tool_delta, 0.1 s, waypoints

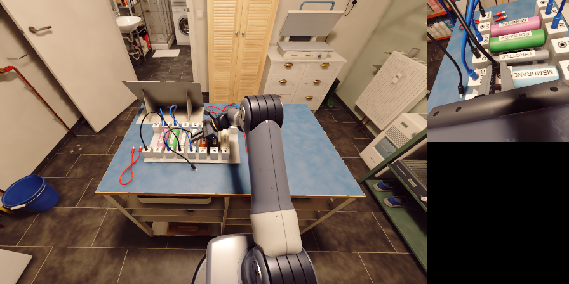R -99 595 571, -84 53 -11, -15 -3 99, 13. Base. Camera 692, 0 74 68, 100 0 0

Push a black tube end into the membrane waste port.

R493499504499500501488 B500500500
